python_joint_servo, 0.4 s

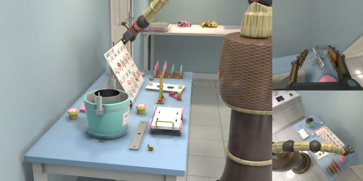R joints 44 75 5 51 78 21 83, 793 -601 187, 71 -19 -68, -27 -96 0, 77. Torso joints 398. Base. Camera 542 1639 662, 4 -94 -33, -100 -5 0
arm.servo_j([0.769, 1.312, 0.085, 0.897, 1.353, 0.371, 1.450])
arm.gripper.move(0.077)
torso.move(0.398)
base.move(0.000, 0.000, 0.000)

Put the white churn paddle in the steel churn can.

arm.servo_j([0.767, 1.324, 0.077, 0.888, 1.344, 0.369, 1.461])
arm.gripper.move(0.052)
